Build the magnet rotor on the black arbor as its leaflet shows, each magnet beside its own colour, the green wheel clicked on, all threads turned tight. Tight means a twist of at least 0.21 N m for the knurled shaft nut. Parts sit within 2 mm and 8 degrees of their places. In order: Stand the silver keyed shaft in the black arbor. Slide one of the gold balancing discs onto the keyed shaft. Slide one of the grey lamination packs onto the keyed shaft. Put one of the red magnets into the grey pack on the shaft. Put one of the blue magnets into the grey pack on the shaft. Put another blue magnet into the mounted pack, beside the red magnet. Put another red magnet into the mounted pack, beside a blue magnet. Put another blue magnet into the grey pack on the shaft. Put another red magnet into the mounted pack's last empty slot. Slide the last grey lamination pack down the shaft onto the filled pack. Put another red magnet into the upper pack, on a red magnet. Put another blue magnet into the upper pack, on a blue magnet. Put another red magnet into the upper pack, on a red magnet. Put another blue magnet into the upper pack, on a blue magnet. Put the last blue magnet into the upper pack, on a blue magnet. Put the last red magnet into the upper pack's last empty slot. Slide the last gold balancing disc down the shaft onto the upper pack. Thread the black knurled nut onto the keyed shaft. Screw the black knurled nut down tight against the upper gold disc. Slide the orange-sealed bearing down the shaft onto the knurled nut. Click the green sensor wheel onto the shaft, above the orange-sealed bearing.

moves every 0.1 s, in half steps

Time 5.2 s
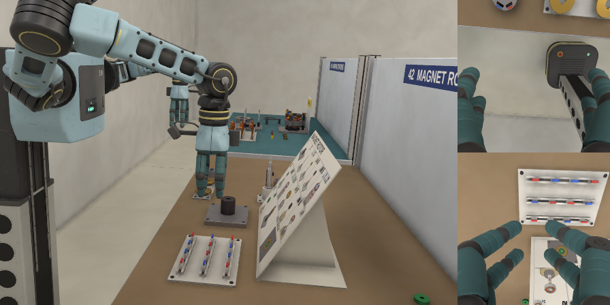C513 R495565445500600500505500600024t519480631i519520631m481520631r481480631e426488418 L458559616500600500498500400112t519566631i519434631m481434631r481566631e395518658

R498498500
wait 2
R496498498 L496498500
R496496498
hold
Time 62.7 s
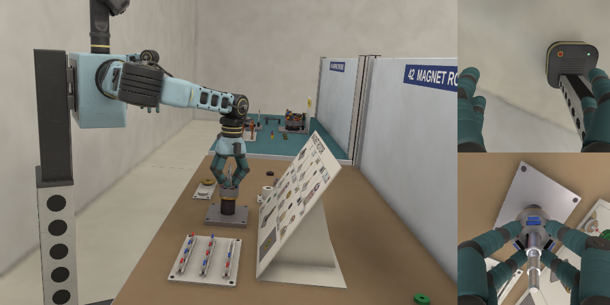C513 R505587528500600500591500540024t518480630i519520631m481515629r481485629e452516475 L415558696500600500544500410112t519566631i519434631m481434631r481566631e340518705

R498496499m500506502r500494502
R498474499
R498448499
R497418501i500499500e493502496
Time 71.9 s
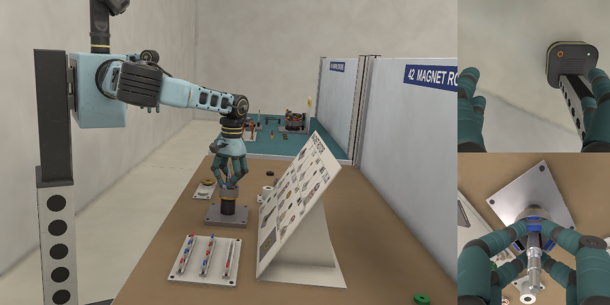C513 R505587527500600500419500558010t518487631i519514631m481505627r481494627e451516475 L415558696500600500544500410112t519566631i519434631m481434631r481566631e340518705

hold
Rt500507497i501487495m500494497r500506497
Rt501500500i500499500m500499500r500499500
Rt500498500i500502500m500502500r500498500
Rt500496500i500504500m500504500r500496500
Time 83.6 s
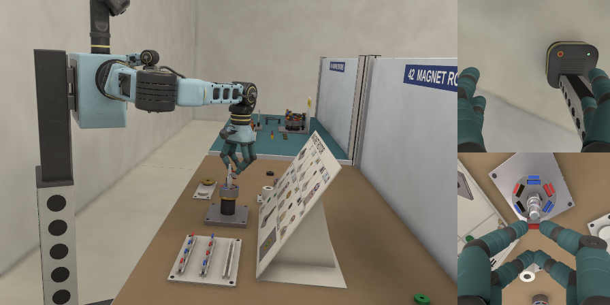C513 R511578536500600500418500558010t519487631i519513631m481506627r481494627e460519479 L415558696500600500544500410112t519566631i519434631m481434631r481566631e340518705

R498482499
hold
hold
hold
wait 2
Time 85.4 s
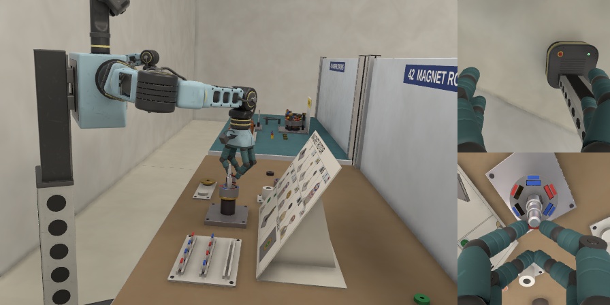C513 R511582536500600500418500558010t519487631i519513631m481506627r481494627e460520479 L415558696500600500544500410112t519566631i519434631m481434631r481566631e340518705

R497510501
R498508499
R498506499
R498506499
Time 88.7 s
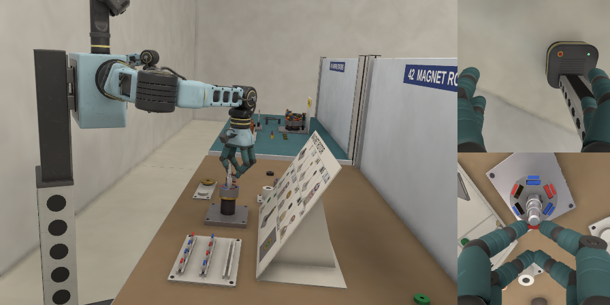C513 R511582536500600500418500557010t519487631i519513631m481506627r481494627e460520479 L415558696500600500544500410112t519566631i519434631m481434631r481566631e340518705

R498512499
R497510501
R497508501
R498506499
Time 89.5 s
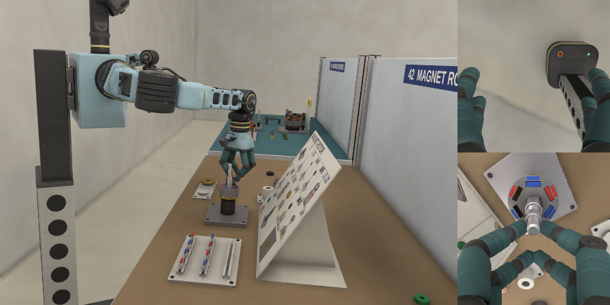C513 R511584536500600500418500557010t519487631i519513631m481506627r481494627e460520479 L415558696500600500544500410112t519566631i519434631m481434631r481566631e340518705

hold
hold
hold
hold
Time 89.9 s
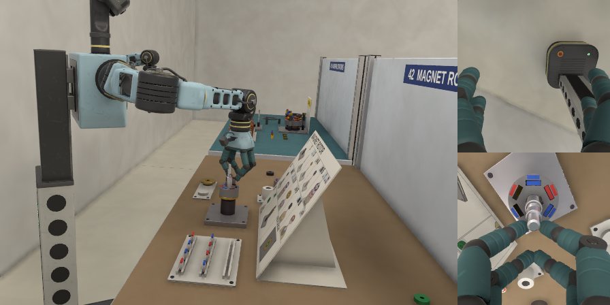C513 R511584536500600500418500557010t519487631i519513631m481506627r481494627e460520479 L415558696500600500544500410112t519566631i519434631m481434631r481566631e340518705

R498500499
R498492499
R498476499
R498462499
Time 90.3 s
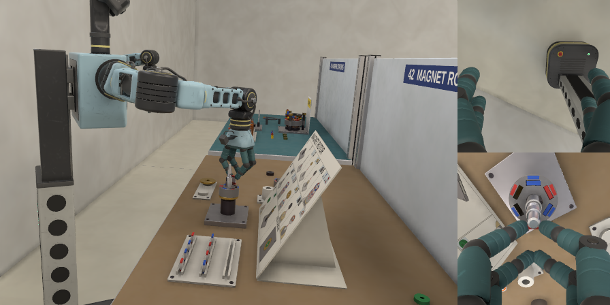C513 R511582536500600500418500557010t519487631i519513631m481506627r481494627e460520479 L415558696500600500544500410112t519566631i519434631m481434631r481566631e340518705

R498452499
R498460499
R498474499
hold
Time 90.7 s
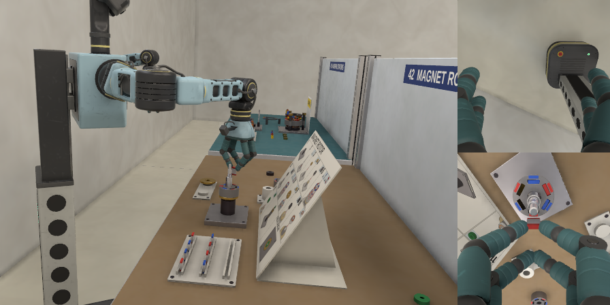C513 R511576536500600500418500557010t519487631i519513631m481506627r481494627e460519479 L415558696500600500544500410112t519566631i519434631m481434631r481566631e340518705

hold
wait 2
R497504498
R497508498
R497512498
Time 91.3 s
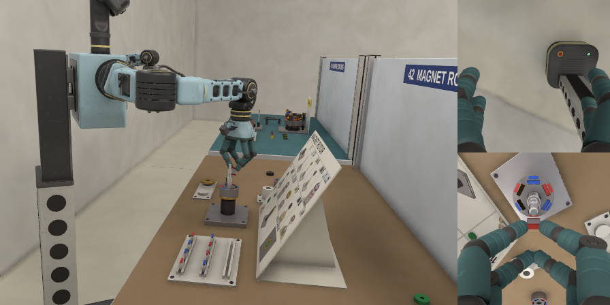C513 R511576536500600500418500557010t519487631i519513631m481506627r481494627e460519479 L415558696500600500544500410112t519566631i519434631m481434631r481566631e340518705

R498514499
R498514499
R498514499
R498512499
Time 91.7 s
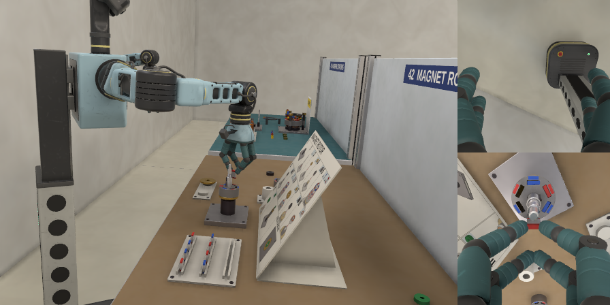C513 R511579536500600500418500557010t519487631i519513631m481506627r481494627e460519479 L415558696500600500544500410112t519566631i519434631m481434631r481566631e340518705

R498512499
R498512499
R498514499
R498514499
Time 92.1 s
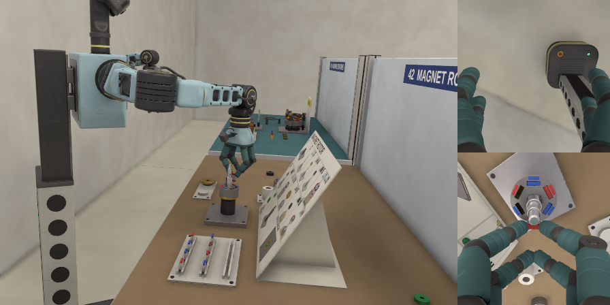C513 R511581536500600500418500557010t519487631i519513631m481506627r481494627e460520479 L415558696500600500544500410112t519566631i519434631m481434631r481566631e340518705

R498514499
R498512499
R497508501
R497506501
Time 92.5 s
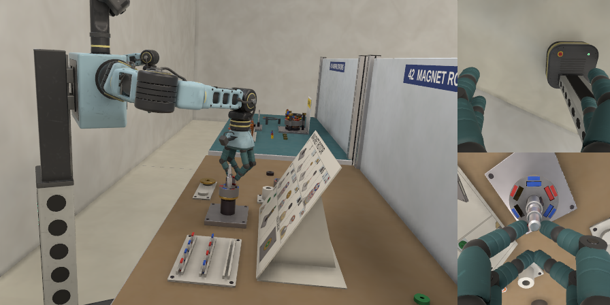C513 R511583536500600500418500557010t519487631i519513631m481506627r481494627e460520479 L415558696500600500544500410112t519566631i519434631m481434631r481566631e340518705

R498506499
R498508499
R498508499
R498506499
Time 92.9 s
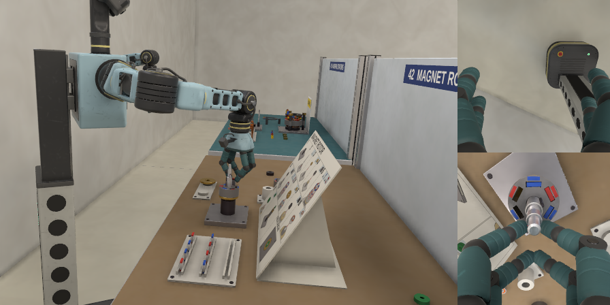C513 R511585536500600500418500557010t519487631i519513631m481506627r481494627e460520479 L415558696500600500544500410112t519566631i519434631m481434631r481566631e340518705

R498506499
R498506499
R497506501
R497506501
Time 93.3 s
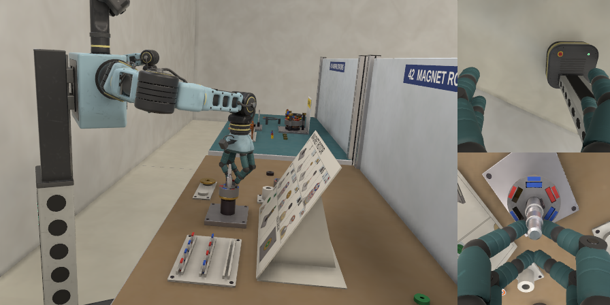C513 R511586536500600500418500557010t519487631i519513631m481506627r481494627e460520479 L415558696500600500544500410112t519566631i519434631m481434631r481566631e340518705

R498506499
R498506499
hold
hold
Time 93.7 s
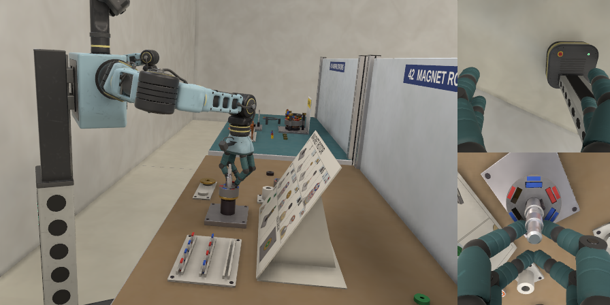C513 R511587536500600500418500557010t519487631i519513631m481506627r481494627e460520479 L415558696500600500544500410112t519566631i519434631m481434631r481566631e340518705

hold
Rt500511495i500482492m500490495r500510495
Rt500504499i500494498m500497499r500503499
Rt500499500i500501500m500501500r500499500
Rt500497500i500503500m500503500r500497500
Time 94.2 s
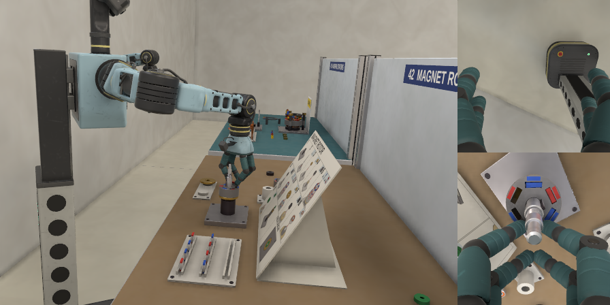C513 R511587536500600500418500557013t519485631i519515631m481507628r481493628e460520479 L415558696500600500544500410112t519566631i519434631m481434631r481566631e340518705

Rt500495500i500505500m500505500r500495500
Rt500494500i500505500m500508502r500492502
Rt500496500m500509503r500491503
Ri500502500m500508503r500492503
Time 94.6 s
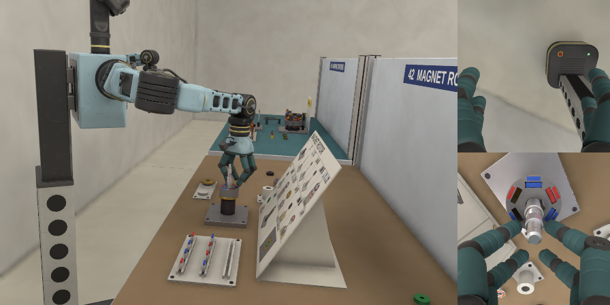C513 R511587536500600500418500557024t519480631i519520631m481515630r481485630e460520479 L415558696500600500544500410112t519566631i519434631m481434631r481566631e340518705

R498494499m500506502r500494502
R498470499
R498442499
R498412499
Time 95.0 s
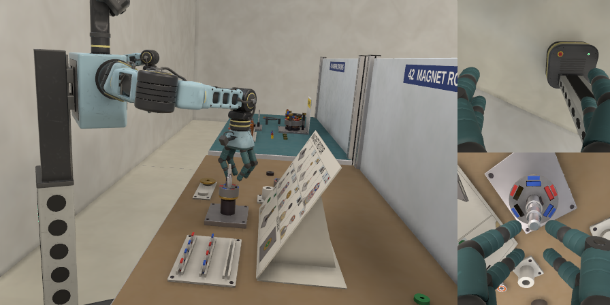C513 R511581536500600500418500557024t519480631i519520631m481519631r481481631e460520479 L415558696500600500544500410112t519566631i519434631m481434631r481566631e340518705

R497398496500504500500m500501500r500499500
R493408480500518500500
R489430457500532500500
R485462425500542500500
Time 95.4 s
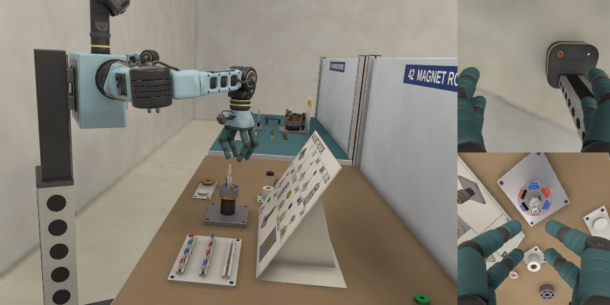C513 R510567532501600500425500566024t519480631i519520631m481520631r481480631e457518478 L415559696500600500544500410112t519566631i519434631m481434631r481566631e340518705

R481488400500546500500
R476510383499548502500e415474468
R476526379499548502500e416478474
R476542383499548502500e424484480
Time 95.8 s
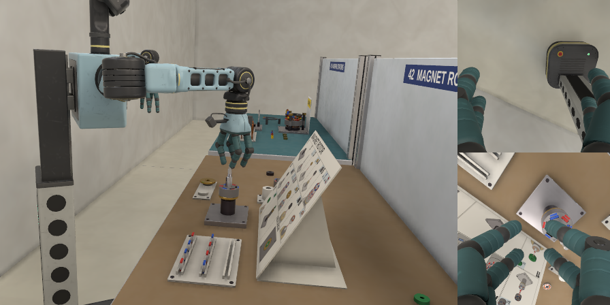C513 R507569513500600500446500584024t519480631i519520631m481520631r481480631e444513472 L415558696500600500544500410112t519566631i519434631m481434631r481566631e340518705

R477558389500548500500
R479570394498548499500
R479578399498548499500
R481582402498548499500
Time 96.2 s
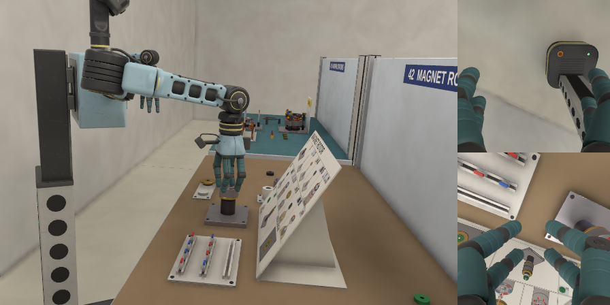C513 R504581495500600500471500596024t519480631i519520631m481520631r481480631e434510470 L415558696500600500544500410112t519566631i519434631m481434631r481566631e340518705

R481584407498548499500
R482586417498548499500
R484586431498546499500
R489580455498540499500
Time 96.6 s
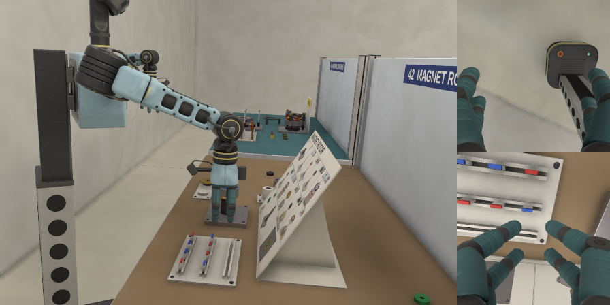C513 R501596481500600500498500600024t519480631i519520631m481520631r481480631e432510470 L415558696500600500544500410112t519566631i519434631m481434631r481566631e340518705

R493568476500530500500
R498544492500518500500
hold
hold
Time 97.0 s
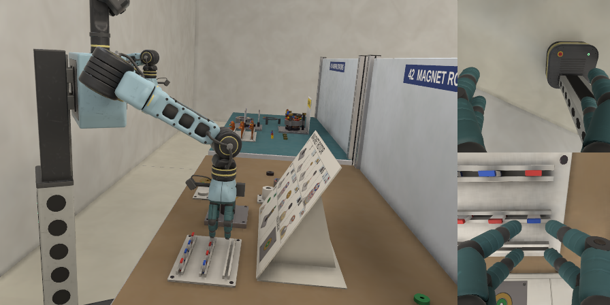C513 R501603479500600500509500600024t519480631i519520631m481520631r481480631e435511471 L415558696500600500544500410112t519566631i519434631m481434631r481566631e340518705

hold
hold
R497502501
R497506501
R497508501
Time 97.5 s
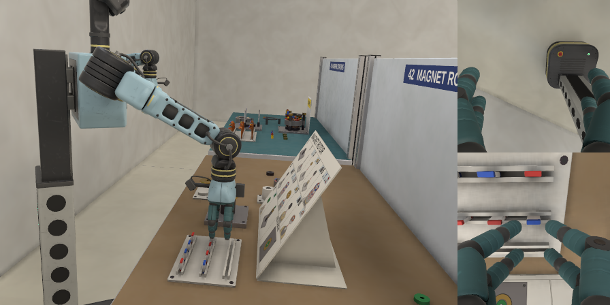C513 R501604480500600500509500600024t519480631i519520631m481520631r481480631e435511471 L415558696500600500544500410112t519566631i519434631m481434631r481566631e340518705

R497508501
R497514501
R497520501
R498516499
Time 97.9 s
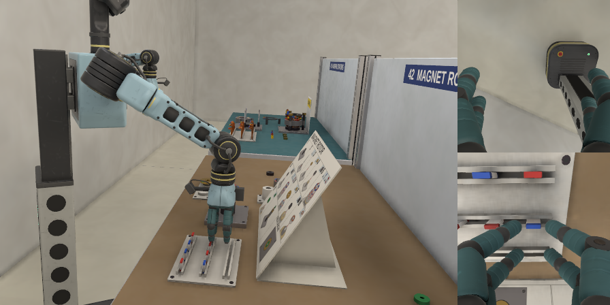C513 R501606480500600500509500600024t519480631i519520631m481520631r481480631e436511471 L415558696500600500544500410112t519566631i519434631m481434631r481566631e340518705

hold
hold
R497500501
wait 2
Rt500505500i500495500m500494500r500505500
hold
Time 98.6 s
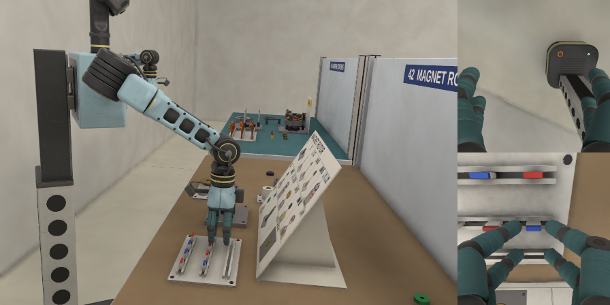C513 R501607480500600500509500600023t519481631i519519631m481519631r481481631e436512471 L415558696500600500544500410112t519566631i519434631m481434631r481566631e340518705

Rt500505500i500495500r500505500
Rt500505500i500495500m500495500r500505500
Rt500501499i500497499m500497499r500503499
Rt500506497i500489496m500490496r500510496
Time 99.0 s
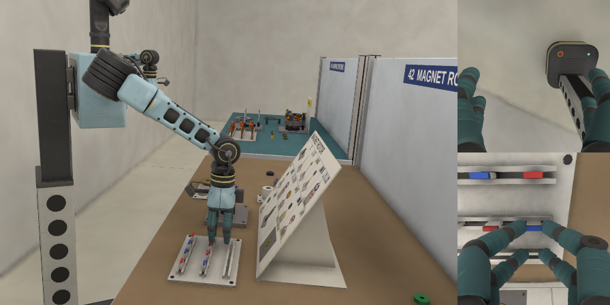C513 R501607480500600500509500600013t519485631i519515632m481513631r481487631e436512471 L415558696500600500544500410112t519566631i519434631m481434631r481566631e340518705

Rt500511495i500481492m500483492r500517492
Rt500514494i500478489m500480490r500519490
R499486502m500486492
R499462502t500514495m500486493r500514493
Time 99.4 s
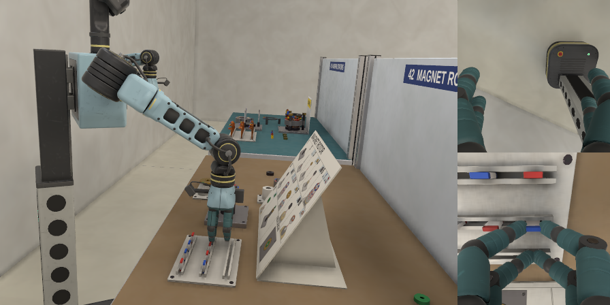C513 R501607480500600500509500600010t519486630i519513631m481505628r481494628e436511471 L415558696500600500544500410112t519566631i519434631m481434631r481566631e340518705

R504432514t500514494e474494497
R508408534
R514398556
R521396573
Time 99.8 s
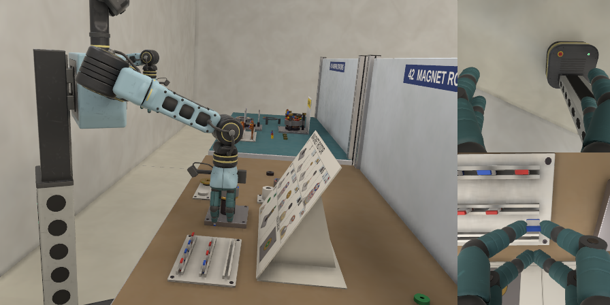C513 R502593484500600500509500600010t519487630i519513631m481505628r481494628e432510470 L415558696500600500544500410112t519566631i519434631m481434631r481566631e340518705

R525400583
R526402588
R526404588
R527408591
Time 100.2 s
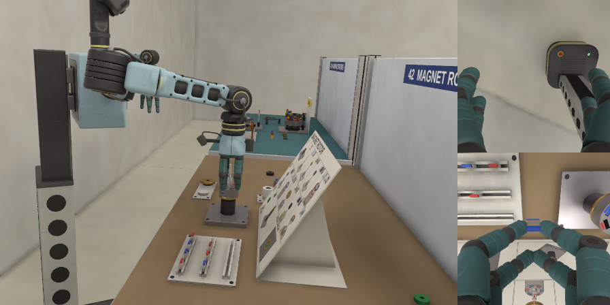C513 R507577498500600500509500600010t519487630i519513631m481505628r481494628e436510471 L415558696500600500544500410112t519566631i519434631m481434631r481566631e340518705

R528416598
R530428606
R531450609
R532474603
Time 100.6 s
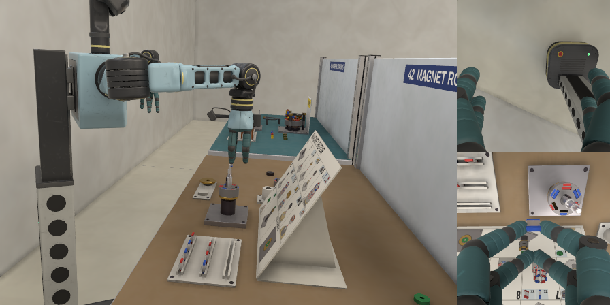C513 R512564515500600500509500600010t519487630i519513631m481505628r481494628e448514474 L415558696500600500544500410112t519566631i519434631m481434631r481566631e340518705

R525508583
R515540554
R505562528
R500566512
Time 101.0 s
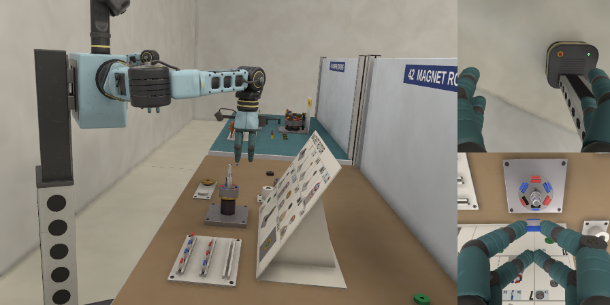C513 R515569526500600500509500600010t519487630i519513631m481505628r481494628e457517477 L415558696500600500544500410112t519566631i519434631m481434631r481566631e340518705

R498552503
R497530501
hold
hold
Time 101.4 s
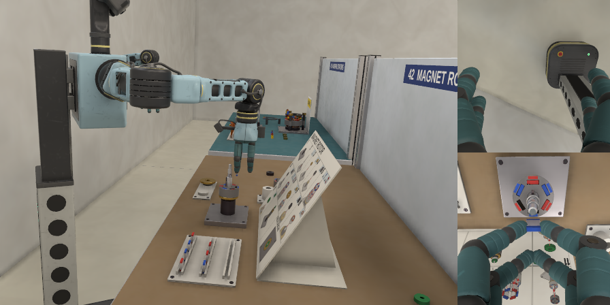C513 R515576527500600500509500600010t519487630i519513631m481505628r481494628e457518477 L415558696500600500544500410112t519566631i519434631m481434631r481566631e340518705

hold
R498500499
R498504499
R497510501
R497512501
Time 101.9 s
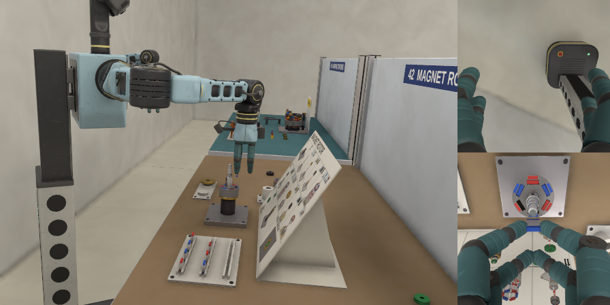C513 R515577527500600500509500600010t519487630i519513631m481505628r481494628e457518477 L415558696500600500544500410112t519566631i519434631m481434631r481566631e340518705

R497514501
R497512501
R498512499
R498512499
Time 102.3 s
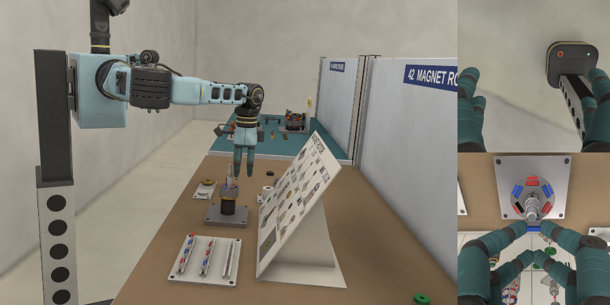C513 R515579527500600500509500600010t519487630i519513631m481505628r481494628e457518477 L415558696500600500544500410112t519566631i519434631m481434631r481566631e340518705

R498514499
R498514499
R498514499
R498514499
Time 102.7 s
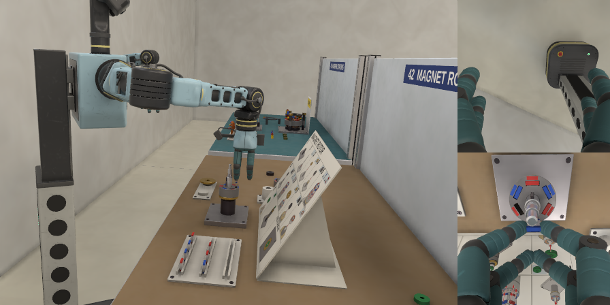C513 R515581527500600500509500600010t519487630i519513631m481505628r481494628e457518478 L415558696500600500544500410112t519566631i519434631m481434631r481566631e340518705

R497514501
R497510501
R498508499
R498506499
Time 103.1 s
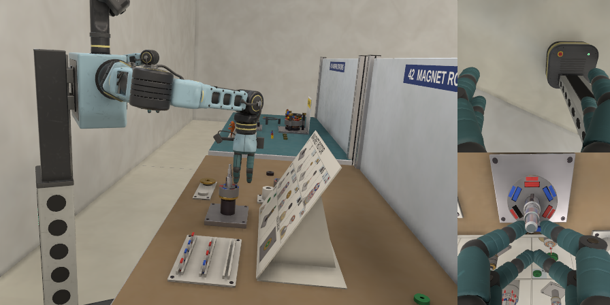C513 R515584527500600500509500600010t519487630i519513631m481505628r481494628e457519478 L415558696500600500544500410112t519566631i519434631m481434631r481566631e340518705

R498508499
R498508499
R498508499
R498506499
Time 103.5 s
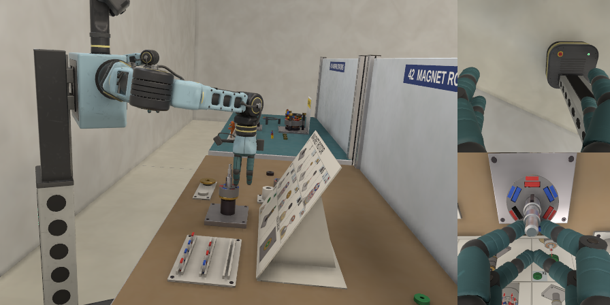C513 R515585527500600500509500600010t519487630i519513631m481505628r481494628e458519478 L415558696500600500544500410112t519566631i519434631m481434631r481566631e340518705

R497506501
R497506501
R497506501
R498504499
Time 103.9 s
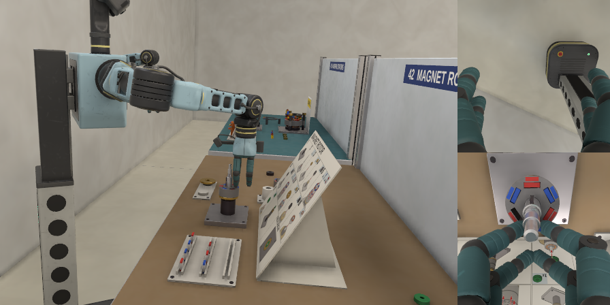C513 R515586527500600500509500600010t519487630i519513631m481505628r481494628e458519478 L415558696500600500544500410112t519566631i519434631m481434631r481566631e340518705

R498502499
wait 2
Rt500510496i500483492m500490494r500510494
Rt500503499i500494498m500496498r500504498
Rt500499500i500501500m500501500r500499500
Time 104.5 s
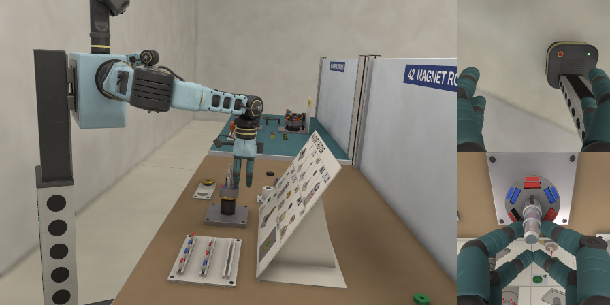C513 R515587527500600500509500600012t519486630i519514631m481506628r481493628e458519478 L415558696500600500544500410112t519566631i519434631m481434631r481566631e340518705

Rt500497500i500503500m500503500r500497500
Rt500495500i500505500m500505500r500495500
hold
Rt500498500m500507501r500494501
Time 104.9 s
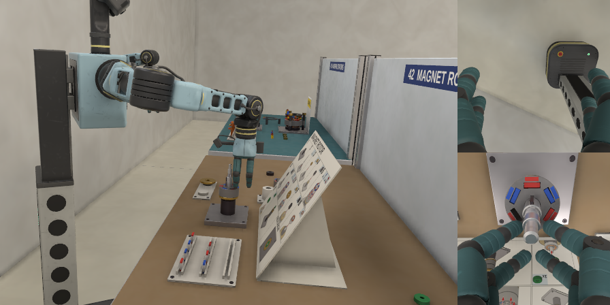C513 R515587527500600500509500600021t519481630i519518631m481510628r481489628e458519478 L415558696500600500544500410112t519566631i519434631m481434631r481566631e340518705

Ri500502500m500508502r500493502
R498496499m500508502r500493502
R498474499t500499501
R498446499m500504501r500496501
